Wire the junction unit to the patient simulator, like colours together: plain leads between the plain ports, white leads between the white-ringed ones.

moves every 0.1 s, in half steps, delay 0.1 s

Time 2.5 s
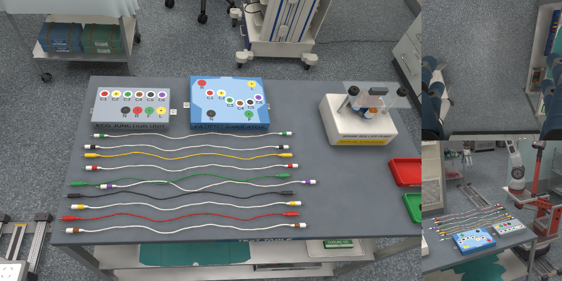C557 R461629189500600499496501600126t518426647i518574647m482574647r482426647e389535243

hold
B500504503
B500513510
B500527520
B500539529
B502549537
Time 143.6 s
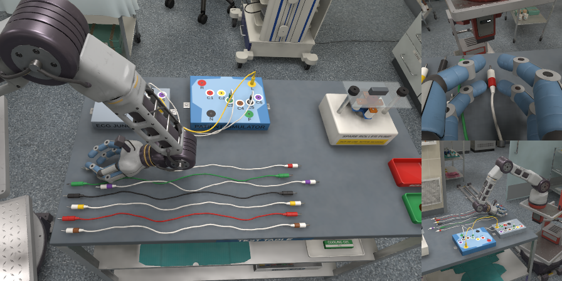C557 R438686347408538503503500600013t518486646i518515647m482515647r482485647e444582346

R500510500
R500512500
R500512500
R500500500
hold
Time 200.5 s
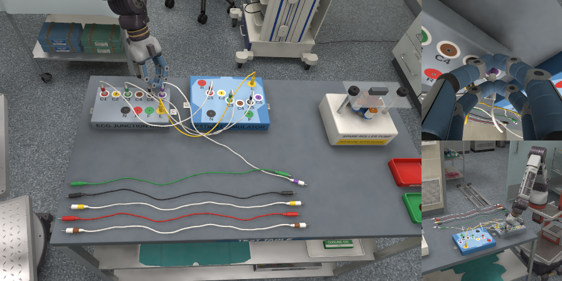C557 R473676416526592472574500568000t518497647i518508648m482508647r482497644e404553390

hold
hold
hold
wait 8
R501504496
R501500498r500509496
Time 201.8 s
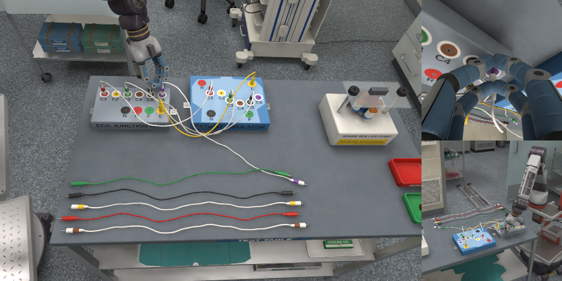C557 R473676416526593472574500568000t518497647i518508648m482508647r482497644e404553390

R501496498t500506496i500488494m500490495r500504498
R501494498t500496498i500499497m500499498r500495501
R501494498t500490499i500506498m500506499r500489502
R499494497t500490500i500507500m500506500r500489502
R498496499r500488502
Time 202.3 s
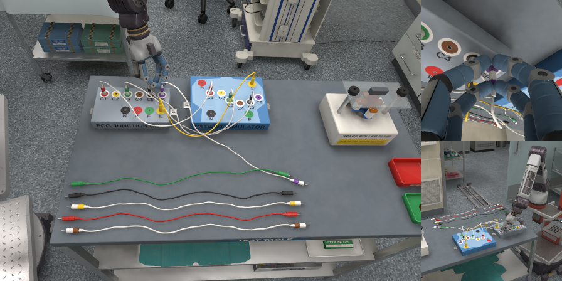C557 R473675416526593472574500568004t518490646i518510646m482511646r482493645e403552390

Rr500489502
Rr500490502
Ri500501500m500501500r500492502
hold
hold
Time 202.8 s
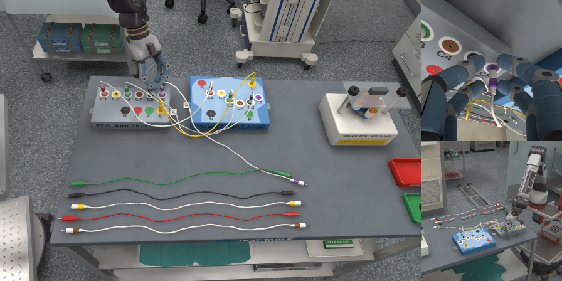C557 R473675416526593472573500568013t518485647i518514647m482514647r482482647e403552389

Rr500498500
R500498500r500499500
R503496497r500501500
R506496496
R508496495r500501500
R508496495
Rr500501500
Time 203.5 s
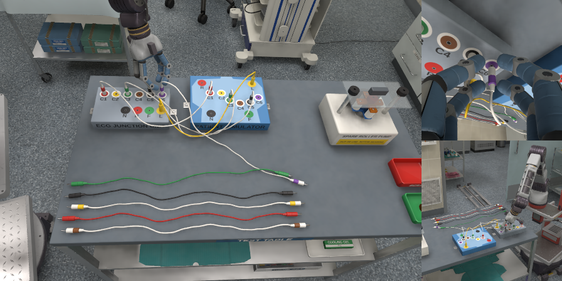C557 R474674415526593472574500568014t518485647i518515647m482515647r482484647e403552389

Rr500502500
Rt500503500i500497500m500497500r500503500
Rt500505500i500494500m500495500r500506500
Rt500505500m500495500r500506500
Rt500505500i500494500m500495500r500506500
Rt500505500i500494500m500495500r500506500
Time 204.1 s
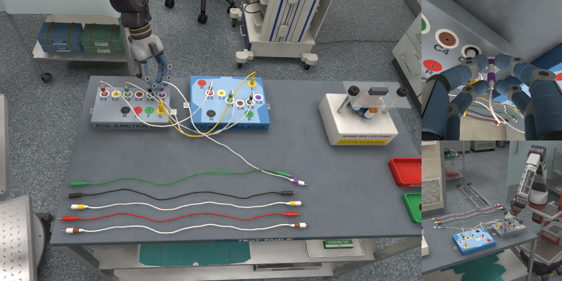C557 R475673415526593472574500568005t518489647i518510647m482511647r482489647e404552388

Ri500497500m500499500r500503499
Rt500503498i500495497m500494497r500507496
Rt500508496i500487494m500486494r500515494
Rt500510495i500485492m500483492r500518492
Rm500484493r500517493
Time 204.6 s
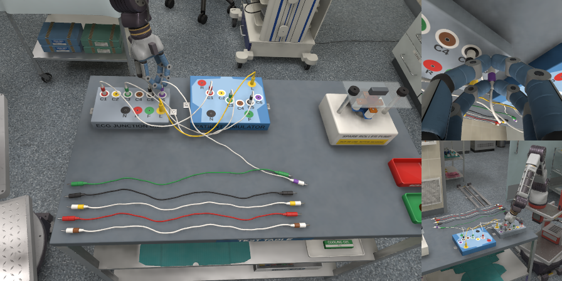C557 R475673415526593472574500568000t518494646i518505646m482509647r482491647e404552388

Rm500484493
Ri500486494
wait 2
R500502500
R499504497i500486493
R499506497
R498508499
R498510499
R498512499
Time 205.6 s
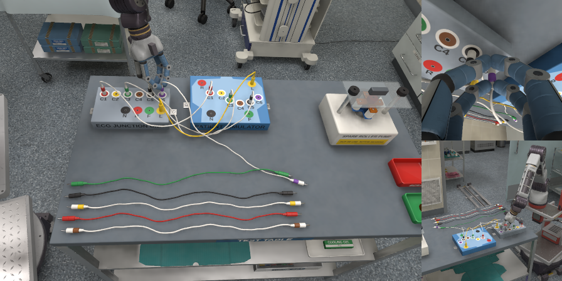C557 R475674414526592472574499568000t518494646i518505647m482509647r482492647e403552388

R501514498
R501516498
R499518497
R498520499
R501522498
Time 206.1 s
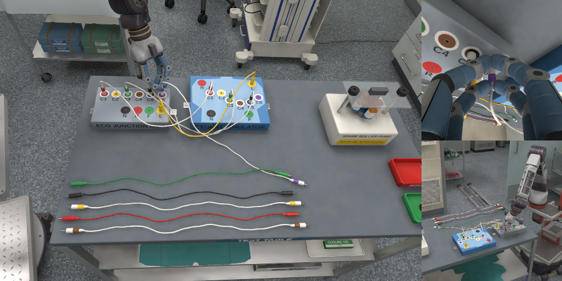C557 R475675414527592472574499568000t518494646i518505647m482509647r482492647e404552389

R501520498
hold
hold
R500502500500500500500
hold
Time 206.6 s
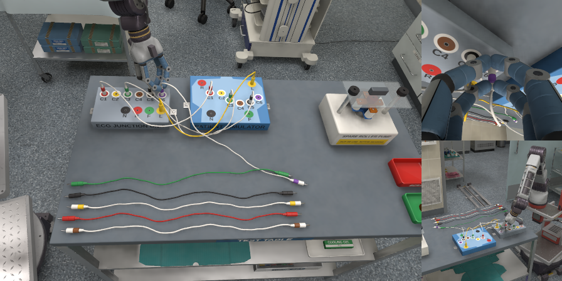C557 R475676415527592472574499568000t518494646i518505647m482509647r482492647e404553389

hold
hold
hold
R500500500500500500500
hold
hold
hold
R500500500
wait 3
Rt500509496
Rt500505497i500492495m500489495r500511495
Rt500497499i500502498m500498498r500501498
Rt500492500i500509500m500505499r500494499
Ri500509501m500505500r500493500
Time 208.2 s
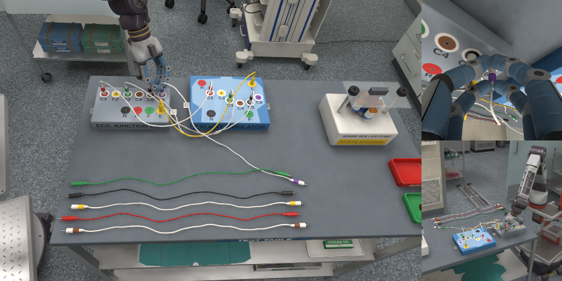C557 R474675415527592471574499568000t518493646i518506646m482509647r482491647e404552389

Rt500495501m500505500r500494500
R497496501m500503500r500495500
R490480505504498500500m500501500r500496500
R480460508507494498500
R469438503502484501500r500497501
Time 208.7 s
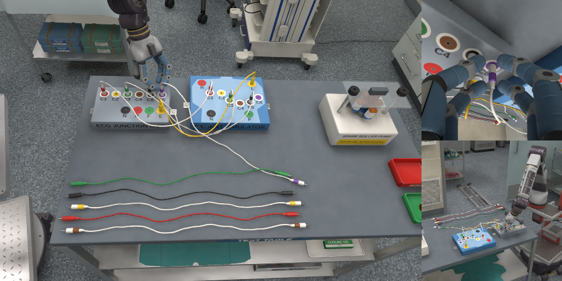C557 R474674415527592473573499568013t518486647i518514647m482515646r482485646e402551388

R462426492493476508500r500501500
R459432472486474514500r500502500
R462452452484476520500
R465470440483478523500
R469482435481480527500
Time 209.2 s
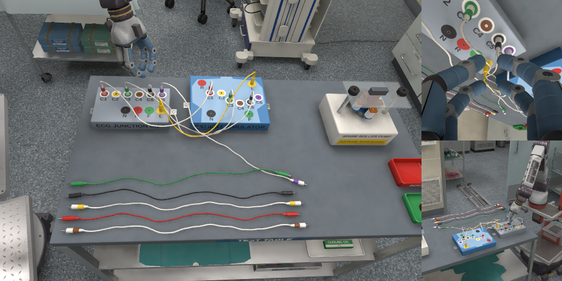C557 R464657410525593472558509581013t518486647i518514647m482515647r482485646e390541379

R472490432483484530500
R472494432484486530500
R473496435488486532500
R475498435490486533500
R478500434492488533500
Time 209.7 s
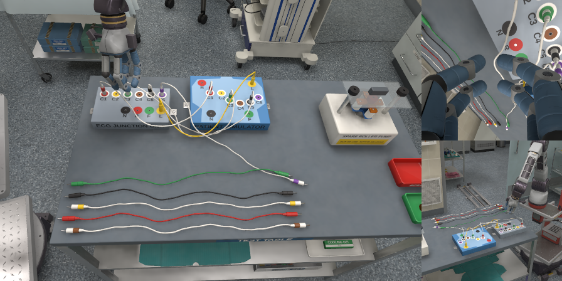C557 R455654391505592461538535586013t518486647i518514647m482515647r482485646e390539373

R477500436494490534500
R477502436496490535500
R479502437498492535500
R480502439501494537500
R480502439503496537500
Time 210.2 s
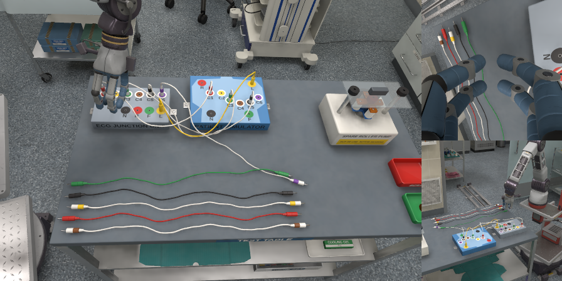C557 R448654373480587455515548587013t518486647i518514647m482515647r482485646e395540368

R482506440506496536500
R483508442508498535500
R484510445511500534500
R485514448513500535500
R486518450515502535500
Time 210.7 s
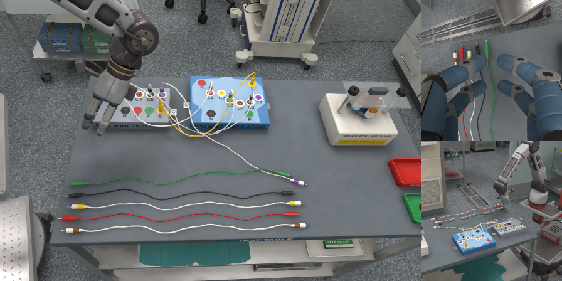C557 R443655357453579460497544590013t518486647i518514647m482515647r482485646e404543362

R487522455515502533500
R488526457516502532500
R489528462519504530500
R490532464519504530500
R491534467521504529500
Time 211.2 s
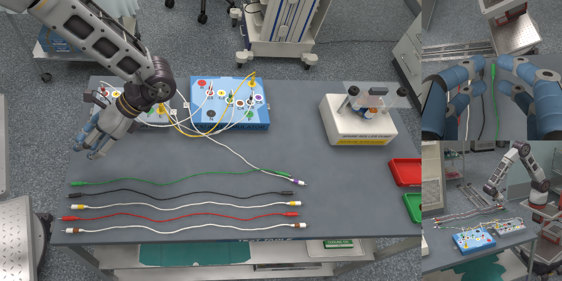C557 R438661344429565473487526596013t518486647i518514647m482515647r482485646e418552354

R491538471521504529500
R493544474522504527500
R492562476519506528500
R489574477514506526500
R490570486508504520500
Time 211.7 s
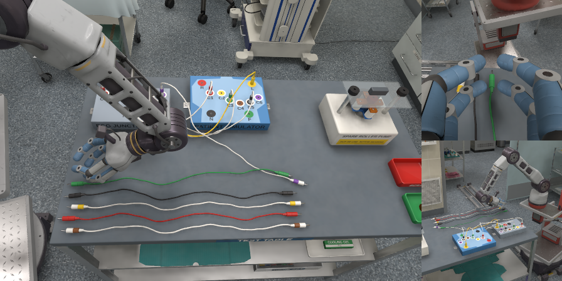C557 R435673337412546487488504599013t518486647i518514647m482515647r482485646e434568346

R491552495501502513500
R496528499500500506500
R500508500
R500500500
hold
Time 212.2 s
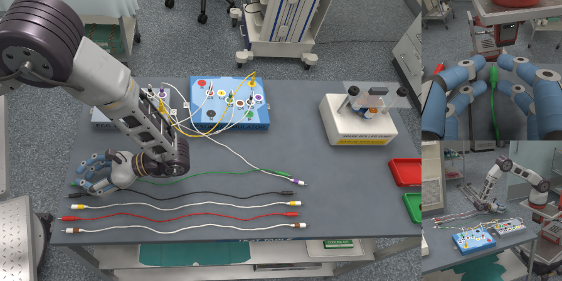C557 R434684335407536490489499599013t518486647i518514647m482515647r482485646e443580343

hold
R496500500
R491500501499502497500
R489500502
R490500503
R495506502
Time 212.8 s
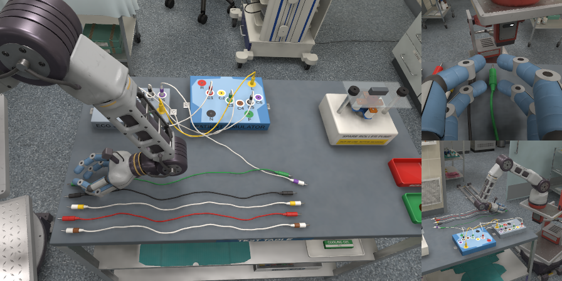C557 R432685335408538491490500600013t518486647i518514647m482515647r482485646e442579343

R498510499
R500510500
R500510500
R500510500
R500510500
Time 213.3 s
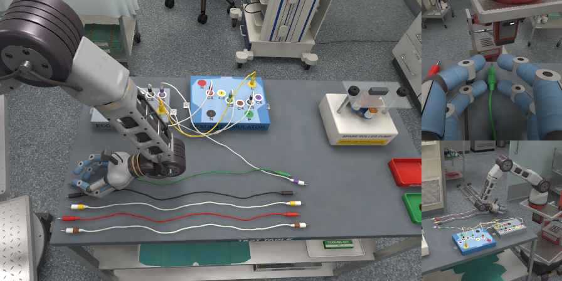C557 R431687335408537491490500600013t518486647i518514647m482515647r482485646e443580343

R500512500
R500500500
hold
hold
hold
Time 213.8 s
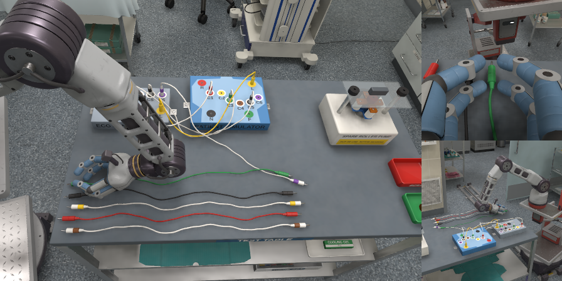C557 R431688335408538491490500600013t518486647i518514647m482515647r482485646e443581343

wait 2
Rt500501500i500499500
Rt500504500i500496500m500496500r500504500
Rt500505500i500495500m500495500
Rt500505500i500495500m500495500r500505500
R500502500t500505500i500495500m500495500r500505500
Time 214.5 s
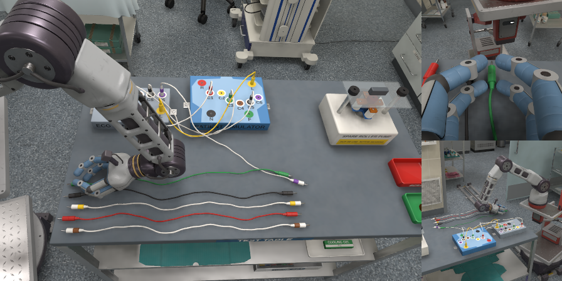C557 R431688335408538491490500600008t518488647i518512647m482513647r482486647e443581343

Rt500505500i500495500m500495500r500505500
Rt500505500i500495500m500494500r500506500
Rt500505500i500494500m500499500r500501500
Rt500506499i500493499m500500499r500501499
Rt500504498i500493497m500493497r500507497
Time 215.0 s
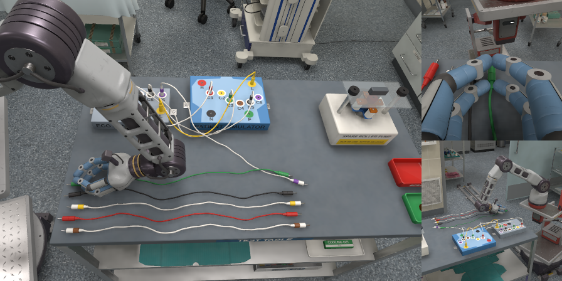C557 R431688335408538491490500600000t518494648i518507648m482509648r482490648e443581343

Rt500508496i500488494m500487495r500513495
Rt500511494i500483491m500482493r500518493
hold
hold
Rm500483492r500517492
